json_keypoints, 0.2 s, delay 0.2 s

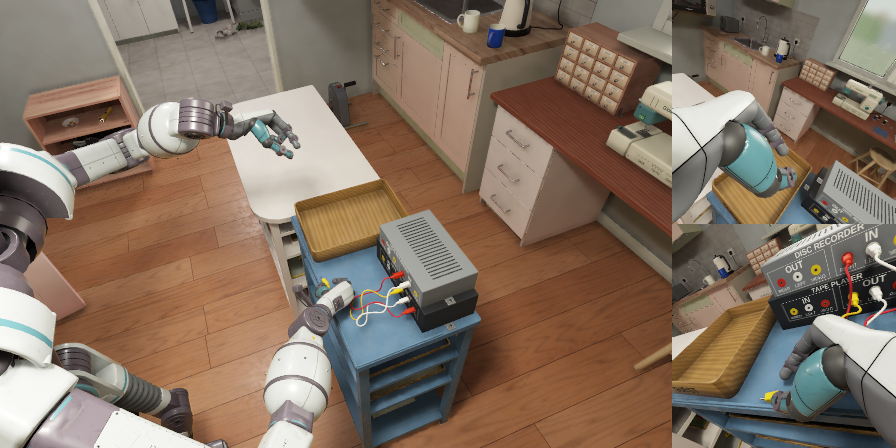R 644 118 36, -1 82 -58, 100 -2 -3, 9, tips 22 37 153, 24 79 155, 9 54 93. L 630 291 439, 56 -47 -68, -64 -77 0, 9, tips 21 -38 153, 23 -79 155, 9 -55 93. Base. Camera 455 -670 1113, 20 68 -71, 93 -35 -7
{"right": {"points": [644.5, 20.4, 105.6, 629.4, 118.7, 36.8, 658.4, 118.2, 36.0], "thumb": [21.7, 37.2, 153.1], "index": [23.5, 79.1, 154.8], "middle": [8.8, 54.1, 92.7]}, "left": {"points": [562.5, 346.4, 520.9, 621.1, 279.4, 439.2, 639.4, 301.6, 439.1], "thumb": [21.3, -37.6, 152.9], "index": [23.3, -79.0, 154.8], "middle": [8.9, -54.6, 92.6]}, "base": [0.0, 0.0, 0.000]}

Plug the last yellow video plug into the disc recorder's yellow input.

{"right": {"points": [652.6, 37.1, 98.8, 629.2, 133.8, 30.1, 658.0, 135.8, 29.2], "thumb": [22.0, 36.8, 153.2], "index": [23.3, 79.4, 154.9], "middle": [8.8, 54.7, 92.2]}, "left": {"points": [562.3, 346.2, 521.1, 620.7, 279.0, 439.3, 639.3, 301.6, 439.3], "thumb": [21.2, -37.7, 153.0], "index": [23.5, -78.9, 154.5], "middle": [8.9, -54.7, 92.6]}, "base": [0.1, 0.0, 0.000]}
